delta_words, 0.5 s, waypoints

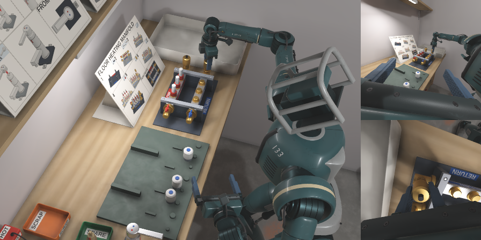R 180 1326 1560, 0 100 0, 22 0 -98, 35. L 148 1129 786, -19 7 98, 98 12 18, 110. Base. Camera 2241, 3 74 67, 100 -4 0

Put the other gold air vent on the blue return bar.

R down 1 ccw 42 open 11 L right 0 B500500500
